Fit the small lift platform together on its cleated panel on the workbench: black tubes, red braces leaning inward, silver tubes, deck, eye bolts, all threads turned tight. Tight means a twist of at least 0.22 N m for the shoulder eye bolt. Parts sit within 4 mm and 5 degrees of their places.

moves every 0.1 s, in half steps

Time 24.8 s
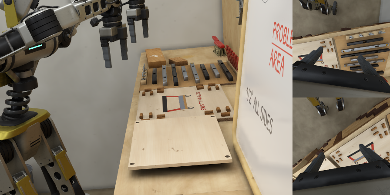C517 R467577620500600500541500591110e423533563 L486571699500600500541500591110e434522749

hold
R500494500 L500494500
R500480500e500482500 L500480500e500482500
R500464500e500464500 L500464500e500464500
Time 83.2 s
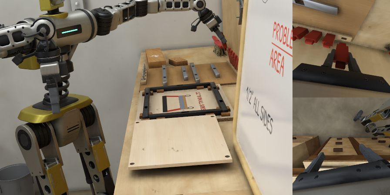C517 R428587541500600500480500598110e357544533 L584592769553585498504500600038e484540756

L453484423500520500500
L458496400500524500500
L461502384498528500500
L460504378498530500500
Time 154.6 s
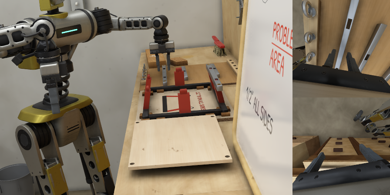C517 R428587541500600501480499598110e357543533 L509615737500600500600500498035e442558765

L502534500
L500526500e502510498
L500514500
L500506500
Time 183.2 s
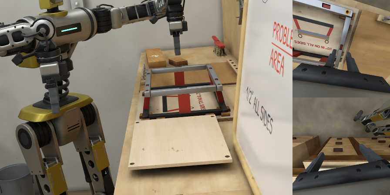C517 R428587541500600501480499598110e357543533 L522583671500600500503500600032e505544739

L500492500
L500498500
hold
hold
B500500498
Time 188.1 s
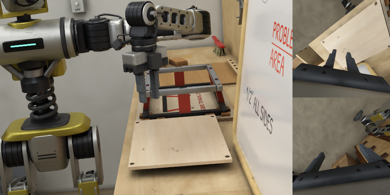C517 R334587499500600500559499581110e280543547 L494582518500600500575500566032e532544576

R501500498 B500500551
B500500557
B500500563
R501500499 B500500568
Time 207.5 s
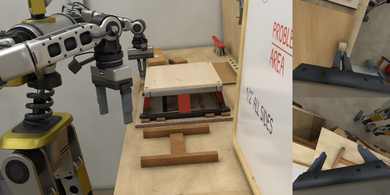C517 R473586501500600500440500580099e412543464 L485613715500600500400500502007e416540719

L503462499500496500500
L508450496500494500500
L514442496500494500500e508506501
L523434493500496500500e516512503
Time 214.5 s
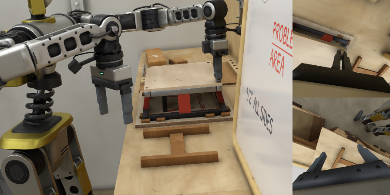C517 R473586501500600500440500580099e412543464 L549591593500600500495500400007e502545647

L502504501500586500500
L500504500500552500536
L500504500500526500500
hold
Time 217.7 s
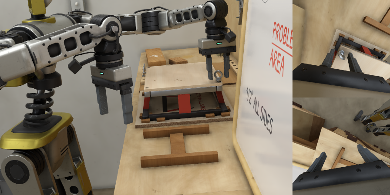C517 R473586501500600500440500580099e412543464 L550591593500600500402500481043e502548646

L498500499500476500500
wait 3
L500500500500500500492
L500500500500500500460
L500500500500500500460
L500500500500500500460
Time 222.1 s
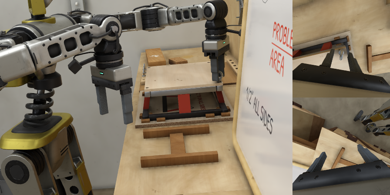C517 R473586501500600500440500580099e412543464 L550591593500600500452500412043e502544647

L500500500500450500500
L500500500500406500500
L500500500500384500500e500498500
L500500500500380500500
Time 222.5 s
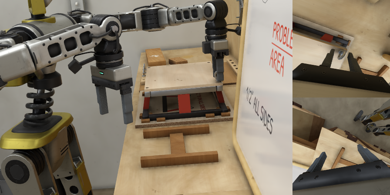C517 R473586501500600500440500580099e412543464 L550591593500600500519500402043e502545646

L500500500501380498500
Re500502500 L500502500500380500500e500500500
L500500500500380500500
L499498502500380500500
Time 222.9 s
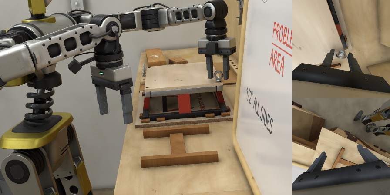C517 R473586501500600500440500580099e412543464 L550591593500600500589500454043e502545647

L500500500500380500500
Re500502500 L500500500500380500500e501498498
L500500500500382500500
L500500500500380500500
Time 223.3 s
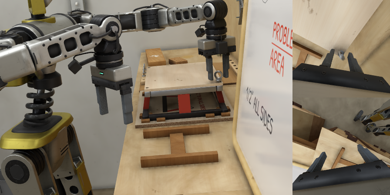C517 R473586501500600500440500580099e412543464 L550591593500600500592500540043e502545647

L500500500500380500500
Re500502500 L500500500500380500500e500500500
Re497492501 L500500500500380500500
L500500500500380500500
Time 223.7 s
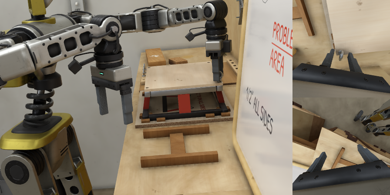C517 R473586501500600500440500580099e412543464 L550592593500600500526500597043e502546646

L500500500500380500500
L500500500500380500500e499498502
L500500500500382500500
L500500500500382500500
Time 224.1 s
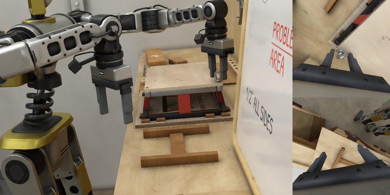C517 R473586501500600500440500580099e412542464 L550591593500600500441500581043e502546646

L500502500500380500500
L500500500500380500500e499502502
L500500500500380500500
L500498500501386498500
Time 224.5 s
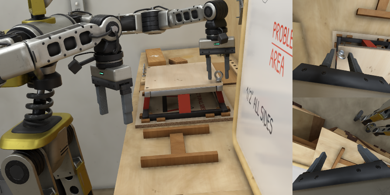C517 R473586501500600500440500580099e412542464 L550592593500600500400500504043e502547646

L500500500501414498500
L500500500500448500500
L500500500500476500500
L500500500500492500500
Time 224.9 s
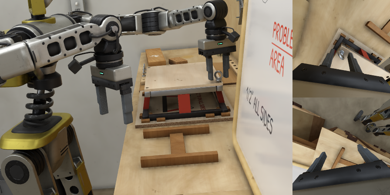C517 R473586501500600500440500580099e412542464 L550591593500600500405500470043e502548646

hold
hold
L500502500500500500492
L500502500500500500460
L500500500500502500460
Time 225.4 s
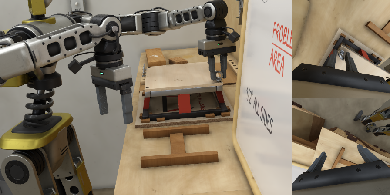C517 R473586501500600500440500580099e412542464 L550592593500600500405500470014e502548646

L500500500500502500493
hold
hold
hold
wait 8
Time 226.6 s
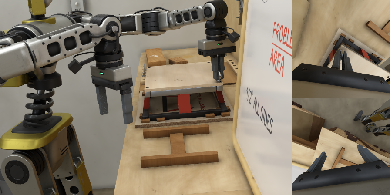C517 R473586501500600500440500580099e412542464 L550592593500600500404500471007e502548646

hold
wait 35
L500500500500508500500e499494504
Re500504500 L500500500500548500500e499490502
L501500498500594500500
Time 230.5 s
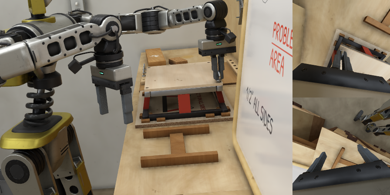C517 R473586501500600500440500580099e412542464 L550592593500600500400500495007e502547646

L501500498499616502500
L500500500499620502500
L498500499500620500500
L500500500500620500500e501492503
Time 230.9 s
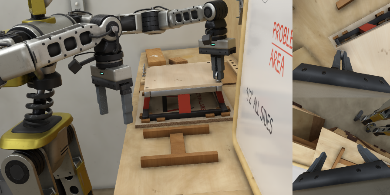C517 R473586501500600500440500580099e412542464 L550592593500600500433500575007e502547646

L500500500499620502500
L500500500499620502500
L500500500500620500500
L499500502500620500500e501494503
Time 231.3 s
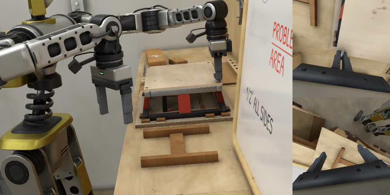C517 R473586501500600500440500580099e412543464 L550592593500600500517500599007e502547646

L499500502500620500500
L499500502500620500500
L501500503500620500500
L501500504500620500500
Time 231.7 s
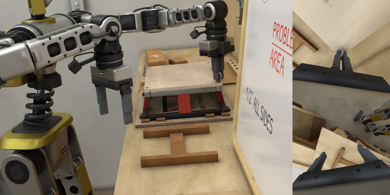C517 R473586500500600500440500580099e412543464 L550592593500600500588500548007e502546646

L501500504500618500500e501494503
L501500504500618500500
L503500505500620500500
L503500505501620498500
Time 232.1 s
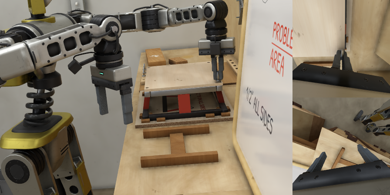C517 R473586500500600500440500580099e412542464 L550592593500600499592500462007e502546646

Re500502500 L503500505501620498500e499494502
L503500505501620498500
L503500503501618498500
L503500503500618500500
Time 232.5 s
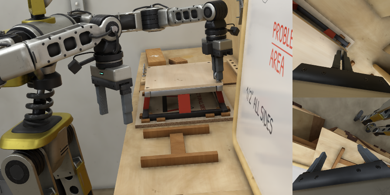C517 R473586501500600500440500580099e412542464 L549592593500600499529500404007e502545647

L503500503500620500500e498494499
L501500503501614498500
L502500501501586498500
L502500501500552500536
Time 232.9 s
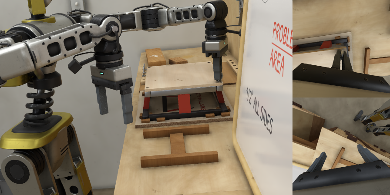C517 R473586501500600500440500580099e412542464 L550592593499600500458500409007e502545647

L502500501500524500500
L502500501501508498500
hold
L500500500500492500500
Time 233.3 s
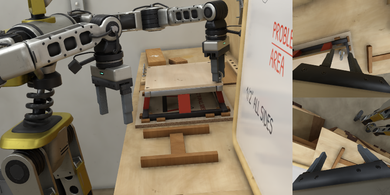C517 R473586501500600500440500580099e412542464 L550592593500600500452500412043e502545647

L500500500500450500500
Re500502500 L499500497500406500500e500498500
L499500497500386500500
L500498500500380500500
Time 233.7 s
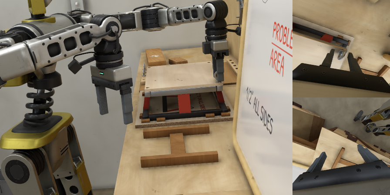C517 R473586501500600500440500580099e412542464 L550592593500600500519500402043e502545646

L499500502500380500500
Re500502500 L500500500500380500500e499498502
L500500500500380500500
L502500501500380500500
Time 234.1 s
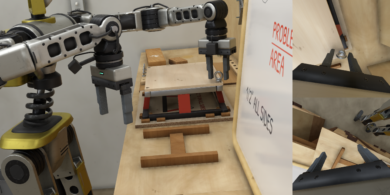C517 R473586501500600500440500580099e412543464 L550592593500600500588500453043e502545647

L500500500500382500500
Re500502500 L500500500500386500500e500498500
L500500500500414500500
L500500500500448500500
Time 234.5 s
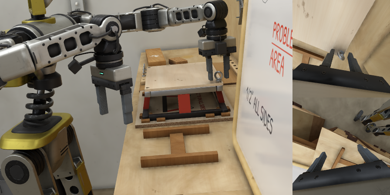C517 R473586501500600500440500580099e412543464 L550592593500600500597500523043e502545647

L500500500500476500500
hold
hold
L501500498500500500492
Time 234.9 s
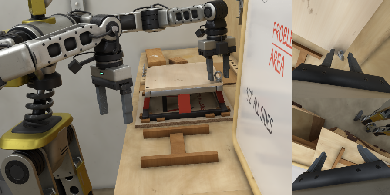C517 R473586501500600500440500580099e412543464 L550592593500600500595500530043e502545647

L501500498500500500460
L501500498500500500465
hold
hold
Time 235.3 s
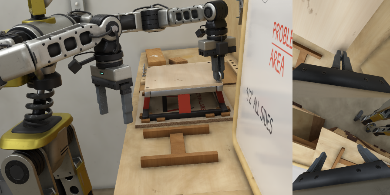C517 R473586501500600500440500580099e412543464 L550592593500600500595500530007e502545646

L501500498500508500500
L501500498500544500500
L501500498500582500500
L499500497500602500500
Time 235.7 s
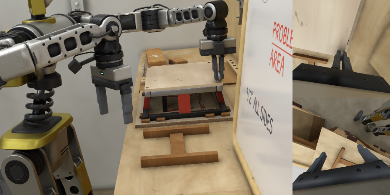C517 R473586501500600500440500580099e412543464 L550592593500600500599500490007e502546646

L499500497500606500500e502496501
L499500497500606500500
L499500497500606500500
L499500497499604502500
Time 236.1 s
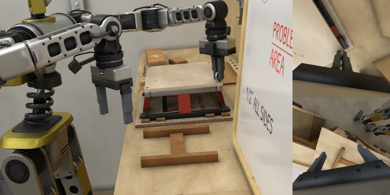C517 R473586501500600500440500580099e412542464 L550592593500600500563500422007e502545646

L499500497499604502500e498496499
L498500499500604500500
L498500499500604500500
L500500500499604502500
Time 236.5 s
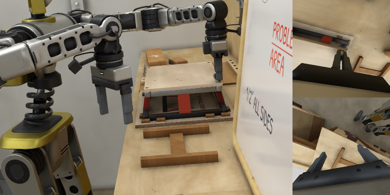C517 R473586501500600500440500580099e412542464 L550592593500600500490500400007e502545646

L499500502499600502500
Re500502500 L499500502500576500500e499494502
L499500504500548500536
L499500504500524500500
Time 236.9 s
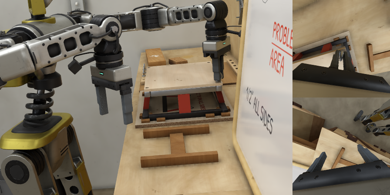C517 R473586501500600500440500580099e412543464 L550592593500600500444500417030e502544646

hold
hold
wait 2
L500494500500490500500
L500486500500476500500
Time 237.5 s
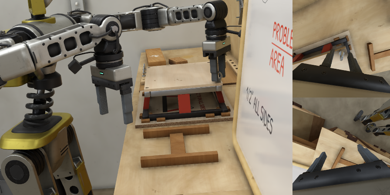C517 R473586501500600500440500580099e412543464 L550592593500600500445500416043e502544647

L500472500500458500500
L499462502500440500500
L497454509500422500500
L490454524500410500500e498476525
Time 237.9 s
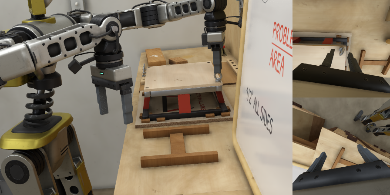C517 R473586501500600500440500580099e412543464 L549584594500600500486500401043e502541647

L478466547500406500500e496484556
L468482569499406502500e492498580
L459500590499406502500e483508602
L452510604500406500497
